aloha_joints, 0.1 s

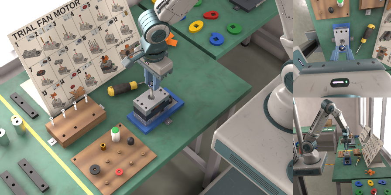R joints 6 29 48 123 -33 41 -25, 401 228 162, 0 0 -100, 100 -1 0, 21. Torso joints 557. Base. Camera -168 802 1117, 45 -43 -78, -69 -72 0
[0.106, 0.514, 0.835, 2.142, -0.579, 0.721, -0.444, 0.19, 0.557, 0.000, 0.000, 0.000]

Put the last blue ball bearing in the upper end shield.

[0.057, 0.558, 0.776, 2.156, -0.638, 0.667, -0.396, 0.00, 0.557, 0.000, 0.000, 0.000]
